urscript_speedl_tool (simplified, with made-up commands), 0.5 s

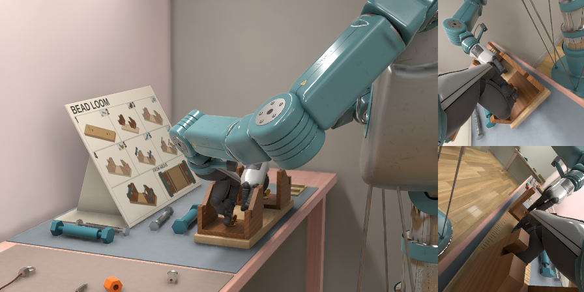R 80 458 1518, -3 100 -5, -35 -5 -94, 7, tips 17 31 103, 18 63 105, 6 43 73. L 16 424 1390, 0 100 0, -48 0 -88, 0, tips 22 -44 81, 18 -46 124, 6 -44 74. Base. Camera 471, 0 19 98, 100 0 0

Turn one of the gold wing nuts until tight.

right: speedl(in_tool([0.000, 0.000, 0.000, 0.00, 0.00, 0.00]), a=5)
right: rq_move(225)
right: set_thumb([0.000, 0.000, 0.000])
right: set_index([0.000, 0.000, 0.000])
right: set_middle([0.000, 0.000, 0.000])
left: speedl(in_tool([-0.024, -0.024, 0.001, 0.00, 0.00, 0.00]), a=5)
left: rq_move(255)
left: set_thumb([0.000, 0.000, 0.000])
left: set_index([0.000, 0.002, 0.000])
left: set_middle([0.000, 0.000, 0.000])
set_base([0.000, 0.000, 0.000])
